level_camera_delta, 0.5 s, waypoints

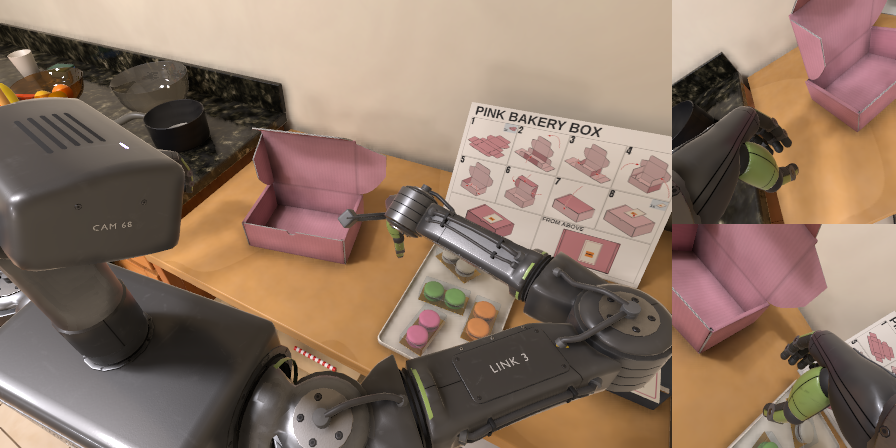R 88 603 583, 7 99 12, 1 -12 99, 66, tips 15 6 125, 21 88 125, 4 87 125, -13 88 122, -27 90 109. L -399 571 724, 17 98 -10, -53 0 -84, 23, tips 15 -27 124, 21 -66 125, 4 -66 125, -13 -67 121, -28 -69 109. Base. Camera 714, -5 69 72, 100 7 0

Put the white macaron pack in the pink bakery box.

R562511491500565516501t500500500i500500500m500499500r500500500l500500500 L501500500500500500501t500500500i500500500m500500500l500500500 B500500500
